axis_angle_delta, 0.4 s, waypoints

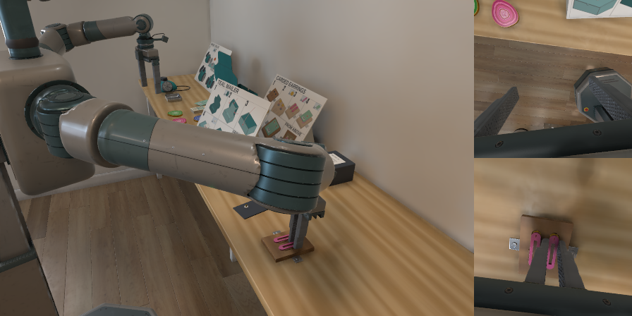R 519 -444 27, -7 2 -100, -26 -96 0, 16. L 539 459 255, 0 0 -100, 0 -100 0, 128. Base. Camera -47 -918 665, 54 70 -46, 79 -61 0

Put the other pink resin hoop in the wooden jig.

right position: 0.0 0.0 0.0; rotation: -0.01 0.08 1.00 0.5; gripper: 3.1
left position: 0.0 0.0 0.0
